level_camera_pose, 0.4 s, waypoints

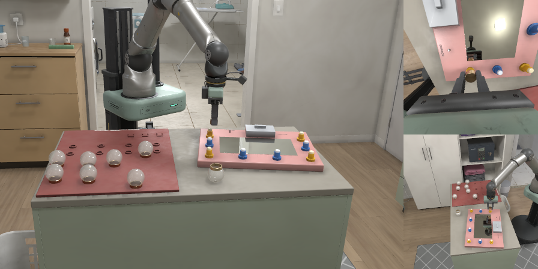R 55 476 1399, 0 100 0, -2 0 -100, 24. Base. Camera 563, 1 35 94, 100 -3 0
R514619600500600500498500400024 B500500500

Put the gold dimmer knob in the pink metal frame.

R527623612500600500498500400000
